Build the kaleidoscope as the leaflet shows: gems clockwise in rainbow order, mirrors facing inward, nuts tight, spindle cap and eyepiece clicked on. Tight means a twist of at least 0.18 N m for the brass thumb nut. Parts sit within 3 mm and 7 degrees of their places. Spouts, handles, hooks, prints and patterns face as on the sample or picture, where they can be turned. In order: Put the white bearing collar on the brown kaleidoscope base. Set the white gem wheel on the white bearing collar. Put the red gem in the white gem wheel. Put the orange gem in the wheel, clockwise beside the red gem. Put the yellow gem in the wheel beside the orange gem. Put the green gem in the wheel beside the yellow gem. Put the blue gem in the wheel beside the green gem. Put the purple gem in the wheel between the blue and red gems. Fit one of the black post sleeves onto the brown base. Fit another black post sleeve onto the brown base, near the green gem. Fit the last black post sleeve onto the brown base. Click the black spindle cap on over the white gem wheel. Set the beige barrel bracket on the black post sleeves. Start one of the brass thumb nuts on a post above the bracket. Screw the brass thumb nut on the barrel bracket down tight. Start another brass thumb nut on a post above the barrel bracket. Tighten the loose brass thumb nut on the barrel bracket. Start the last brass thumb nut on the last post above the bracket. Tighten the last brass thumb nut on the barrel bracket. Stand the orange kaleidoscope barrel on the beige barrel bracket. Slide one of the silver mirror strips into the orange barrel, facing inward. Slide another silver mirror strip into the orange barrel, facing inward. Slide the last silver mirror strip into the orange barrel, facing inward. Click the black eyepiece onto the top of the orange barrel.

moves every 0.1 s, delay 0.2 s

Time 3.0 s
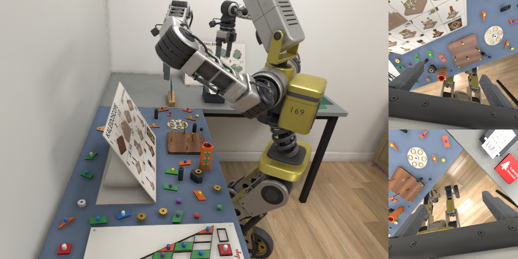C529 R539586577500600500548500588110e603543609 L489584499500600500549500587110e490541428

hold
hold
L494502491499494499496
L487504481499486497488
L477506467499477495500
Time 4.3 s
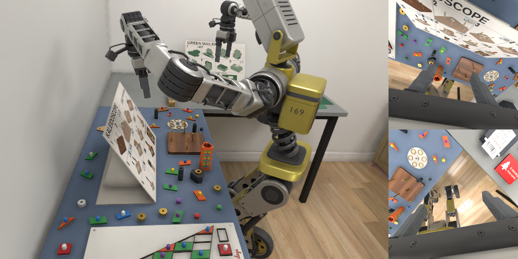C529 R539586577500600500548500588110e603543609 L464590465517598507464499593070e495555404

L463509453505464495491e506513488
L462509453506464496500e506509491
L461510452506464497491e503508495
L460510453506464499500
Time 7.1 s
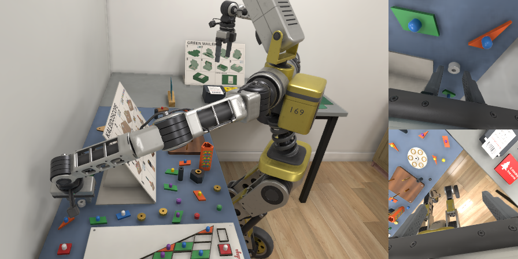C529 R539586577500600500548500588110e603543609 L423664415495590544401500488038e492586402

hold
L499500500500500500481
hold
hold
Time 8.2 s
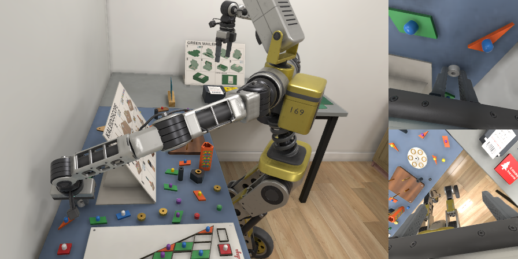C529 R539586577500600500548500588110e603543609 L423665415495590544401500488022e491588403

L500452500e510478486
L500443500
L500439500500500500500
L500437500
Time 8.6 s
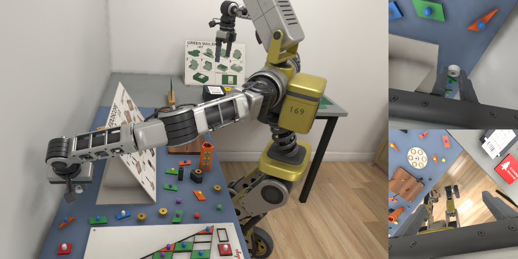C529 R539586577500600500548500588110e603543609 L423647415495590544401500488022e495581398

L501436502
L505438506500498500500
L510440512500497500500
L518446521500495499500
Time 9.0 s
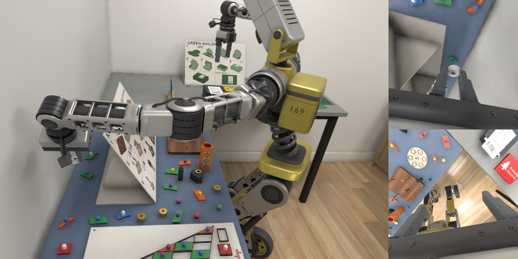C529 R539586577500600500548500588110e603543609 L423620416494590544401500488022e498574394

L526454529500493499500
L533467537500491500500
L538478543500490500500
L540489546501489499500
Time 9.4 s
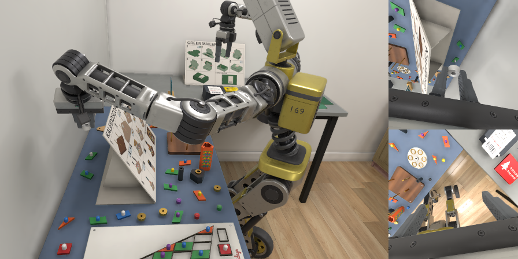C529 R539586577500600500548500588110e603543609 L433598426490590542402499479022e504572390

L541496547501489499500
L542500548501489499500
L542501548501489499500
L542501548501489499500
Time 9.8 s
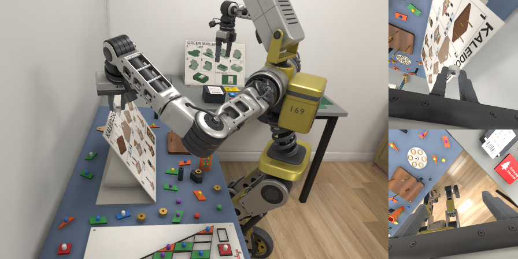C529 R539586577500600500548500588110e603543609 L450593445483590540407499463022e510576384

L542501549501489499500
Re500500499 L543501549501489499500e488483510
L543502549501490499500e484474515
L544501549501489499500e481463522
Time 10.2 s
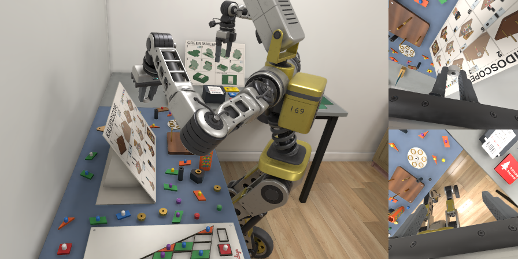C529 R539586577500600500548500588110e603543609 L469593465476590537415499448022e510575385

L544501549500489499500
L543502548500489499500
L543504548501489498500
L542511547501489498500e484447561
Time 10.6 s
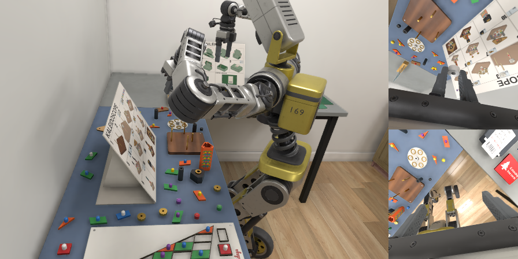C529 R539586577500600500548500587110e603543609 L487593485470590532425498434022e502561394

L540521545501490498500e490451569
L535533539500491499500e491464574
L530545533500493499500e491480576
L520555525501495499500e489497571
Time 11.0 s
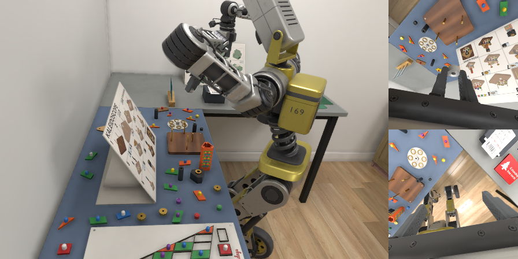C529 R539586577500600500548500588110e603543609 L504599504465590528436499423022e495538420

L512561518501497498500e487513564
L506562510e485524553
L503559504
L503546499
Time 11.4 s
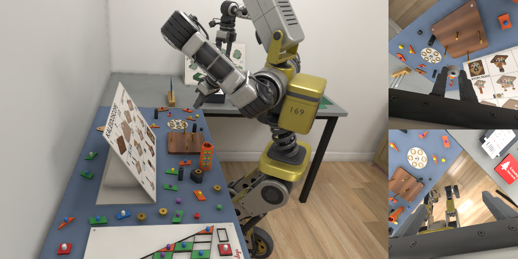C529 R539586577500600500548500588110e603543609 L512623513464590525442500419022e491535450

L502532497
L501519497
L501511498
hold
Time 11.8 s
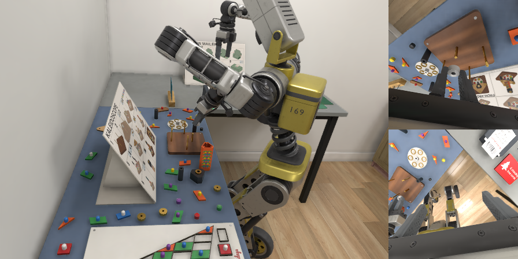C529 R539586577500600500548500588110e603543609 L513640512465590526441500419022e486547463

hold
hold
L496507502e500502504
L492515504
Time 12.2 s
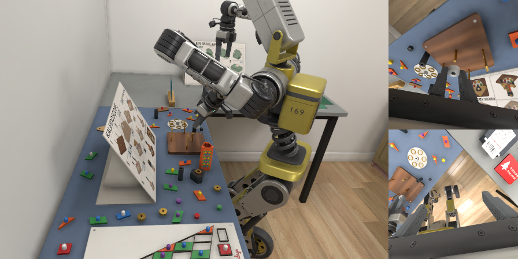C529 R539586577500600500548500588110e603543609 L513642512465590526441500419022e485550464

L491519505
L493518504499500500500
L496514502
L499510501
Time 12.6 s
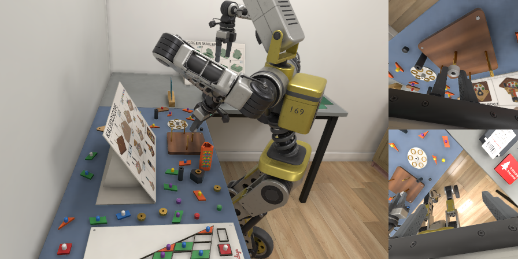C529 R539586577500600500548500588110e603543609 L510648514465590525442500419022e484553466

L500513500
L500517499e499514508
L500519500e499516508
L501518500e498517506
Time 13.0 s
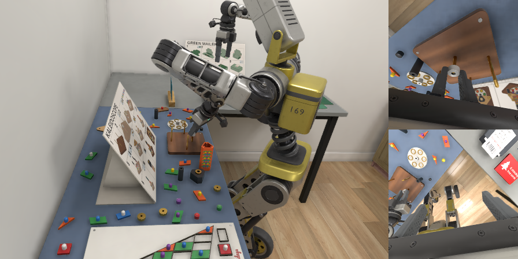C529 R539586577500600500548500588110e603543609 L509654514464590525442499419022e483558468

L500513500e498514503
L500508500e497512499
L500504500
hold
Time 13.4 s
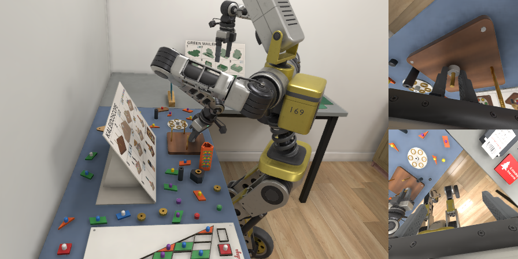C529 R539586577500600500548500588110e603543609 L509661514464590525441499419022e482565471

hold
L500500500500500500510
L500500500500500500509
hold
hold
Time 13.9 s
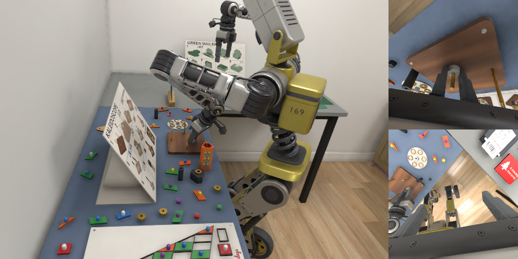C529 R539586577500600500548500588110e603543609 L509661514464590525442499419031e481566470

L500498500
L500491500
L500482500
L500469500e504473490
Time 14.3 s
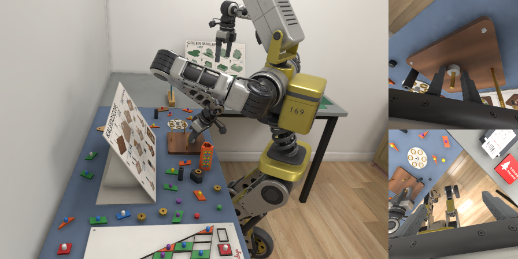C529 R539586577500600500548500588110e603543609 L509661514465590525441499419031e481566470

L500459499e507464485
L500450500e510458478
L500446500e513458473
L500449500e514463472
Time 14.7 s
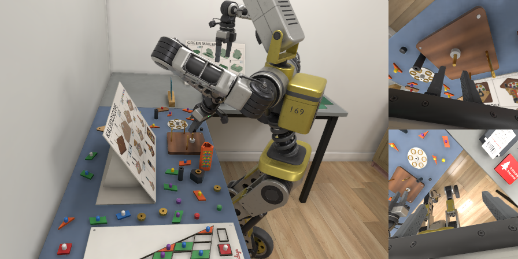C529 R539586577500600500548500588110e603543609 L509646514464590525442499419031e483555466

L500455500e514471474
L500467500
L500478500
L499488500
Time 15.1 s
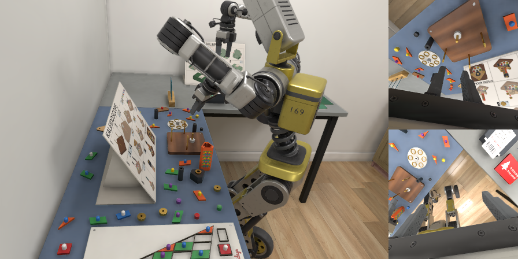C529 R539586577500600500548500587110e603543609 L509625514464590525441499419031e488540454

L499493500
hold
hold
hold
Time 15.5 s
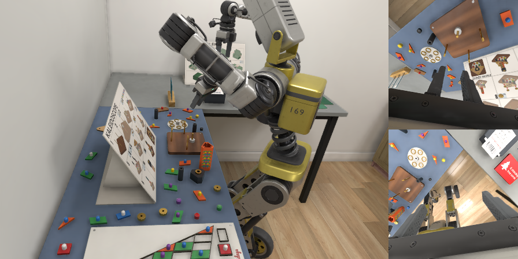C529 R539586577500600500548500587110e603543609 L509620514465590525442499419031e490537450

B499500503
B499500512
L500500500 B499500525
B499500538
R499500499 B498500550
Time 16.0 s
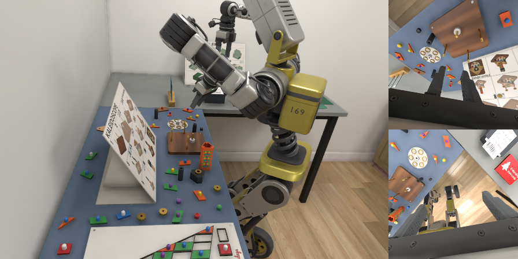C529 R538586576500600500547500588110e601543609 L509620513464590524443499418031e491536448

L500500499 B497500560
B497500567
L500500499500499500500 B497500572
R499500500 B497500575
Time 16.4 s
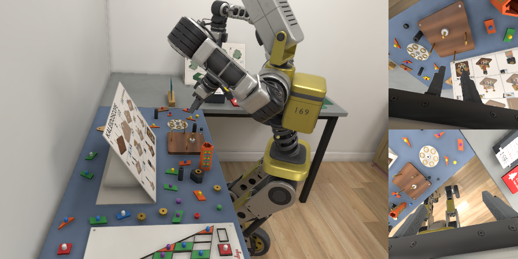C529 R527586568500600500534500594110e585543609 L507620501461590519455499411031e499537434

B497499575
B497499573
B498500568
B498500561
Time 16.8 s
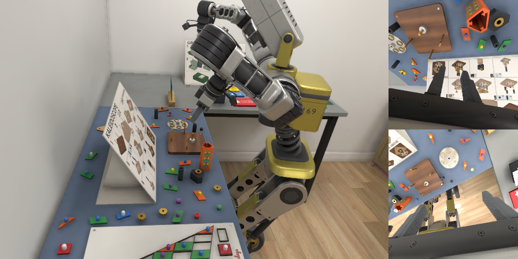C529 R512586551500600500512500599110e559543604 L508620482458590510477499403031e514536415

B498500552
R501500501 B498500541
L500500501 B499500528
B499500515
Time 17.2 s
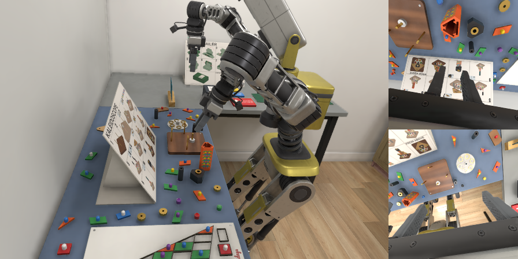C529 R503586535500600500494500600110e539543596 L512620466457590501495499400031e530536402

R500500501 L500500501500501500500
L500500501
hold
hold
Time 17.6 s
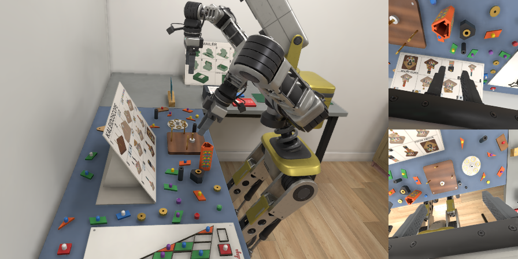C529 R501586531500600500488500599110e534543594 L513620462457590499500499400031e536537399

hold
hold
R499510504500503500494 L499502499500507498500
R497521508500507500481 L499503498500515496500
